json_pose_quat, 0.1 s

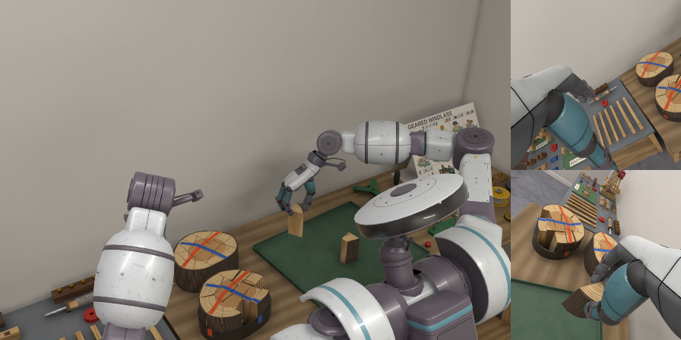R 709 -139 239, 1 1 -100, 21 98 1, 35, tips 21 30 153, 30 84 154, 6 86 154. L 433 476 515, 0 0 -100, -100 0 0, 119, tips 21 14 152, 30 -130 154, 6 -130 154. Base. Camera -607 812 1368, 73 -44 -52, -52 -85 -1
{"right": {"position": [0.709, -0.139, 0.239], "rotation": [0.002, 0.106, 0.994, 0.005], "gripper": 0.035, "thumb": [0.021, 0.030, 0.153], "index": [0.030, 0.084, 0.154], "middle": [0.006, 0.086, 0.154]}, "left": {"position": [0.433, 0.476, 0.515], "rotation": [0.001, 0.707, -0.707, -0.001], "gripper": 0.119, "thumb": [0.021, 0.014, 0.152], "index": [0.030, -0.130, 0.154], "middle": [0.006, -0.130, 0.154]}, "base": [0.000, 0.000, 0.000]}

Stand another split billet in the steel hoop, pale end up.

{"right": {"position": [0.673, -0.083, 0.239], "rotation": [0.003, 0.102, 0.995, 0.010], "gripper": 0.020, "thumb": [0.023, 0.045, 0.150], "index": [0.029, 0.076, 0.152], "middle": [0.006, 0.079, 0.152]}, "left": {"position": [0.433, 0.476, 0.516]}}
